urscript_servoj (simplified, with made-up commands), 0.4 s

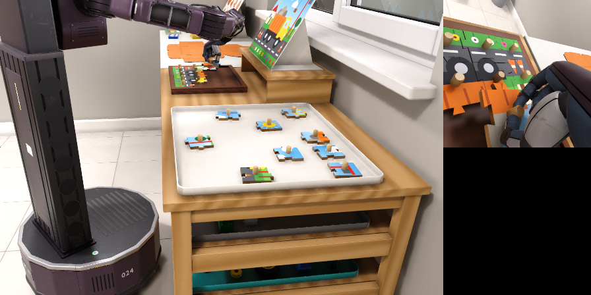R joints 73 37 -78 73 111 -71 -67, 532 -104 801, -1 1 -100, -9 100 1, 2, tips 15 27 90, 16 48 91, 6 37 54, -9 34 49, -18 34 44. Torso joints 558. Base. Camera -492 -1239 1161, 63 65 -43, 73 -69 2
servoj([1.2707, 0.6398, -1.3544, 1.2657, 1.9290, -1.2433, -1.1684])
rq_move(247)
set_thumb([0.015, 0.027, 0.090])
set_index([0.016, 0.048, 0.091])
set_middle([0.006, 0.037, 0.054])
set_ring([-0.009, 0.034, 0.049])
set_little([-0.018, 0.034, 0.044])
set_torso([0.558])
set_base([0.000, 0.000, 0.0000])

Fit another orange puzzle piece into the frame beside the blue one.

servoj([1.3398, 0.5039, -1.5108, 1.0513, 2.0633, -1.2649, -1.3933])
rq_move(255)
set_thumb([0.016, 0.031, 0.089])
set_index([0.016, 0.044, 0.090])
set_ring([-0.008, 0.034, 0.049])
set_base([0.000, 0.000, -0.0001])
